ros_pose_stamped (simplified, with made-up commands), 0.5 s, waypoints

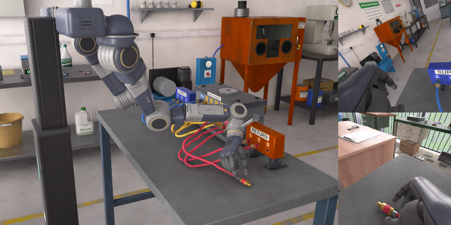R 452 -394 882, 14 -49 -86, -96 -28 0, 20, tips 15 23 125, 15 71 125, 7 44 74, -10 40 66, -22 39 59. L 448 472 1088, 42 1 -91, -72 -61 -34, 19, tips 15 -23 124, 15 -71 126, 7 -44 74, -10 -41 66, -22 -39 59. Base. Camera -255 -1199 1445, 44 84 -31, 89 -46 0
right_pose: {position: {x: 0.4519, y: -0.3944, z: 0.8816}, orientation: {x: 0.773, y: -0.579, z: 0.208, w: 0.158}}
right_gripper: {position: 0.0197}
right_thumb: {thumb_x: 0.0149, thumb_y: 0.0228, thumb_z: 0.1248}
right_index: {index_x: 0.0153, index_y: 0.0713, index_z: 0.1255}
right_middle: {middle_x: 0.0067, middle_y: 0.0436, middle_z: 0.0738}
right_ring: {ring_x: -0.0098, ring_y: 0.0400, ring_z: 0.0662}
right_little: {little_x: -0.0215, little_y: 0.0387, little_z: 0.0595}
left_pose: {position: {x: 0.4478, y: 0.4715, z: 1.0877}, orientation: {x: -0.877, y: 0.431, z: -0.190, w: 0.100}}
left_gripper: {position: 0.0194}
left_thumb: {thumb_x: 0.0148, thumb_y: -0.0229, thumb_z: 0.1243}
left_index: {index_x: 0.0151, index_y: -0.0708, index_z: 0.1256}
left_middle: {middle_x: 0.0066, middle_y: -0.0439, middle_z: 0.0743}
left_ring: {ring_x: -0.0100, ring_y: -0.0406, ring_z: 0.0663}
left_little: {little_x: -0.0215, little_y: -0.0389, little_z: 0.0594}
base: {forward: 0.0000, left: 0.0000, turn_left: 0.000}

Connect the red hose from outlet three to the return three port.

right_pose: {position: {x: 0.4503, y: -0.3971, z: 0.8611}, orientation: {x: 0.773, y: -0.578, z: 0.208, w: 0.158}}
right_thumb: {thumb_x: 0.0153, thumb_y: 0.0235, thumb_z: 0.1240}
right_index: {index_x: 0.0153, index_y: 0.0720, index_z: 0.1256}
right_middle: {middle_x: 0.0067, middle_y: 0.0437, middle_z: 0.0739}
right_ring: {ring_x: -0.0098, ring_y: 0.0399, ring_z: 0.0659}
right_little: {little_x: -0.0213, little_y: 0.0387, little_z: 0.0595}
left_pose: {position: {x: 0.4476, y: 0.4720, z: 1.0875}, orientation: {x: -0.877, y: 0.431, z: -0.190, w: 0.099}}
left_gripper: {position: 0.0196}
left_thumb: {thumb_x: 0.0147, thumb_y: -0.0230, thumb_z: 0.1243}
left_index: {index_x: 0.0153, index_y: -0.0708, index_z: 0.1258}
left_middle: {middle_x: 0.0066, middle_y: -0.0440, middle_z: 0.0745}
left_ring: {ring_x: -0.0100, ring_y: -0.0406, ring_z: 0.0665}
left_little: {little_x: -0.0216, little_y: -0.0389, little_z: 0.0597}
